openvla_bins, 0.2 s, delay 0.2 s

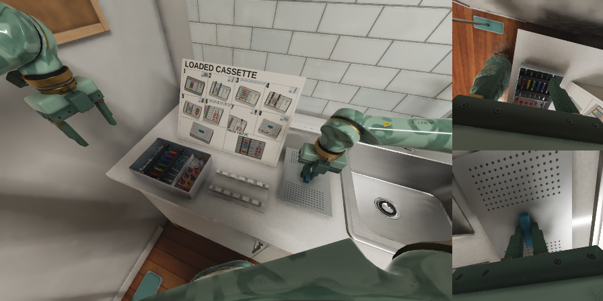R 275 82 510, 0 64 77, 93 28 -24, 15. L -346 -53 404, -1 65 76, 37 -71 60, 78. Base. Head -13 50. Camera 467, 0 -64 -77

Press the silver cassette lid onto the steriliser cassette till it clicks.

129 108 98 128 128 128 0 128 128 128 128 128 128 182 128 128 128 128 128
